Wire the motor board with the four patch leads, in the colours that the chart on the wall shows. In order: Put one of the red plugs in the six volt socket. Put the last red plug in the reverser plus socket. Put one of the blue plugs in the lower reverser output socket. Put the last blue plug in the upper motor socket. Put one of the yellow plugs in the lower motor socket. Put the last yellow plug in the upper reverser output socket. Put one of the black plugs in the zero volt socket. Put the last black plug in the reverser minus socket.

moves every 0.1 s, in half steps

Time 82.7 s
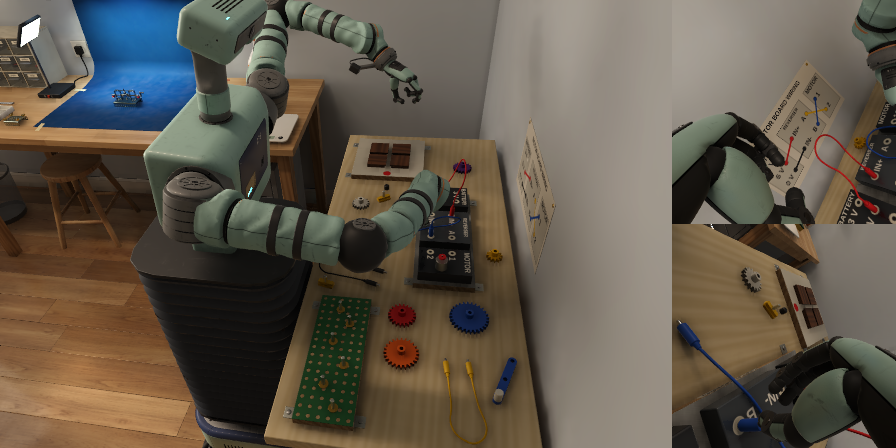C540 R544699483523597508480497598009t514531602i519553604m505552603e502640397 L539646539523596481426529561014t514479591i514441592m505464563e451602600

R502498502491498525500t501514495i499492498m500493497
R504498503491500525500t499491503i501504502m500505502
R504498501491500525500
R504500499491498523500
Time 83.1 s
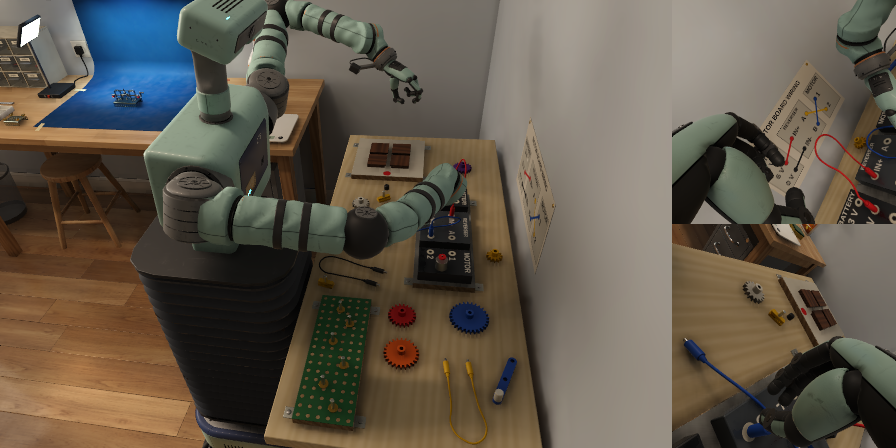C540 R545699483504600501480500598015t513527604i520554605m505554605e503641406 L539646539523596481426529561014t514479591i514441592m505464563e451602600

R512512500495500513500
R520522504499500504500
R522520502
R518512502
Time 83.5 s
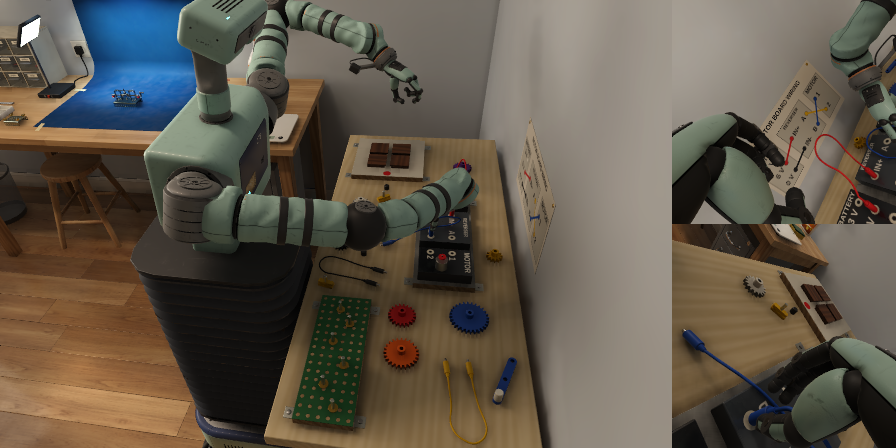C540 R549704484499600500479500598019t513524605i520555606m505555605e503644416 L539646539523596481426529561014t514479591i514441592m505464563e451602600

R508504502
hold
hold
hold
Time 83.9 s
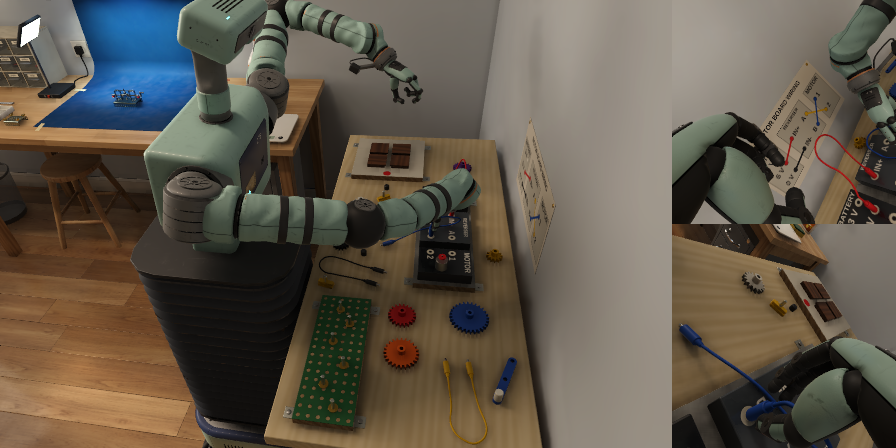C540 R550704484500600500479500598019t513524605i520555606m505555605e502645418 L539646539523596481426529561014t514479591i514441592m505464563e451602600

R498496498
Rt500504500i500496500m500498500
R496498497t500506500i500494500m500496500
Rm500496500
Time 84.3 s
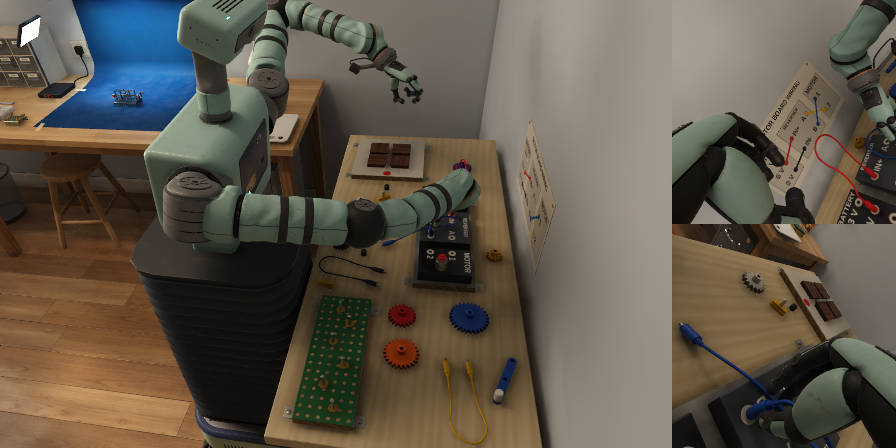C540 R550704484500600500479500598012t513527605i520552606m505553605e502645418 L539646539523596481426529561014t514479591i514441592m505464563e451602600

R496498497t500505500i500494500m500496500
Rt500505500i500494500m500496500
Rt500505500i500494500m500496500
Rt500505500i499494499m500495500
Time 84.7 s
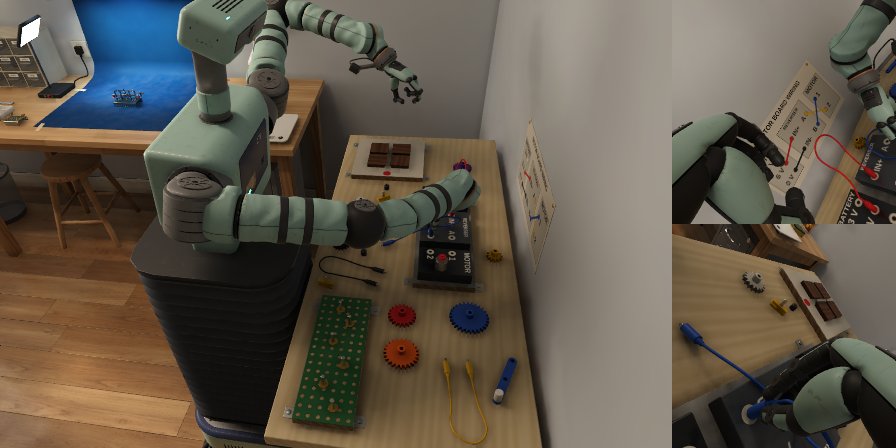C540 R550704484500600500479500598003t513532605i521546606m505548605e502645418 L539646539523596481426529561014t514479591i514441592m505464563e451602600

R498498500t500500499m500495500
R498500502i499497499m500495500
R497502504t500501499m500497500
R497504504t501508498i499497499m500500499
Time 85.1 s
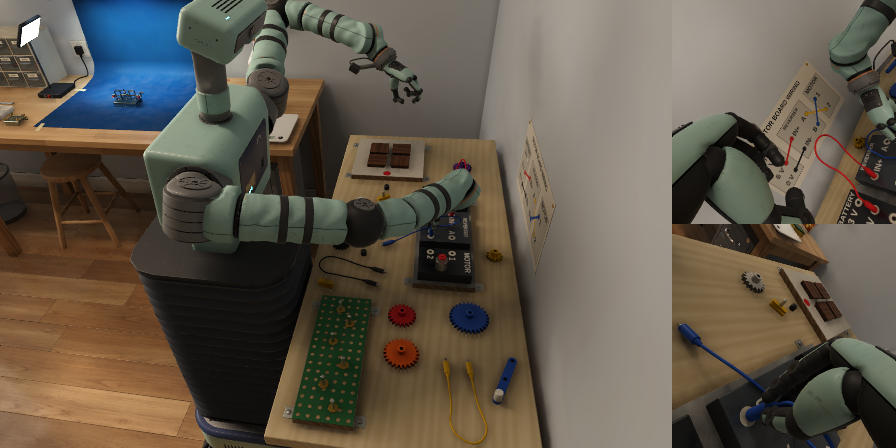C540 R550705485500600500479500598001t512530605i520543605m505544605e502645419 L539646539523596481426529561014t514479591i514441592m505464563e451602600

Rt501514497i499497499m500500499
Rt501511497
Rt501509498m500498499
Ri499495498m500496498
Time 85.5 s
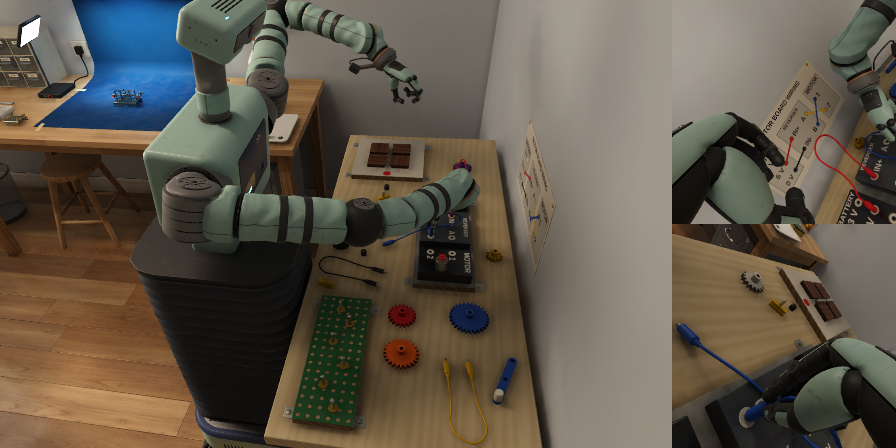C540 R550705485500600500479500598000t512534604i520545606m505547606e502645419 L539646539523596481426529561014t514479591i514441592m505464563e451602600

Ri499494498
Rt502509497i498493498m500494497
R497504493t502511497
R498504489t502512495i498493497
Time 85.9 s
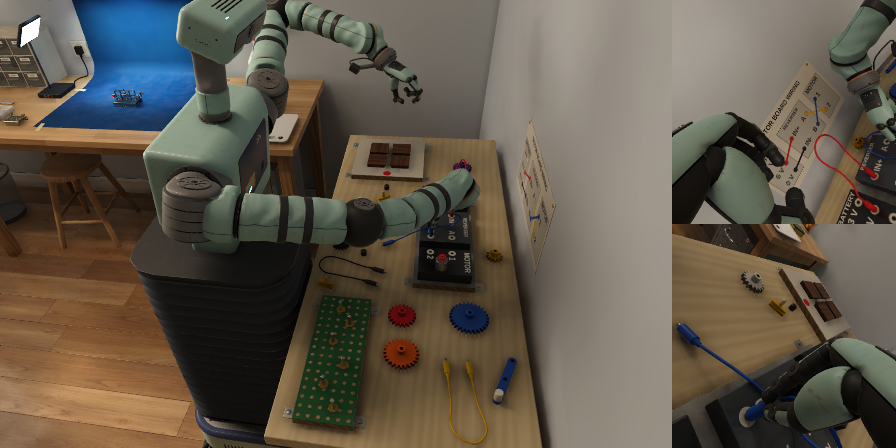C540 R550704485500600500479500598000t512534605i520544606m505547606e502645419 L539646539523596481426529561014t514479591i514441592m505464563e451602600

R498508489t502514495i498492497m499493497
R500512492t502515494m499492496
R499518494t502513495
R497522495t501507498i498495498m500496499
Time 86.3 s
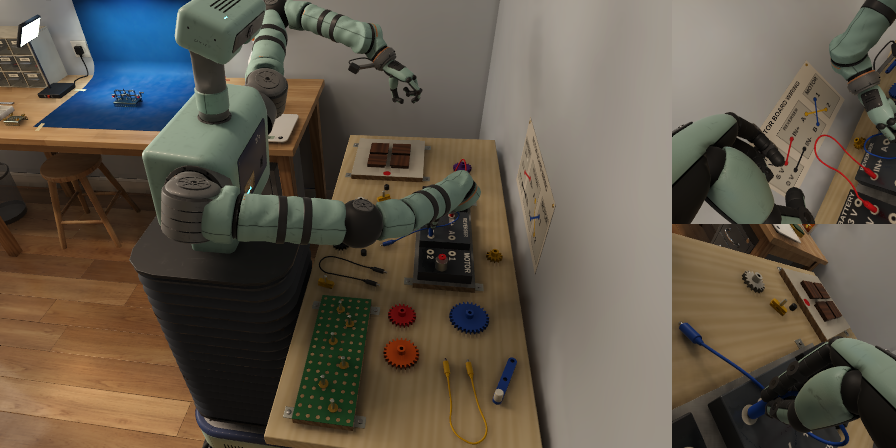C540 R550705484500600500479500598000t512538604i522544606m504543603e502646419 L539646539523596481426529561014t514479591i514441592m505464563e451602600

R499526496
R501530496t501507498i497494498m501499500
R501530496
R498524498t502506498m501501500
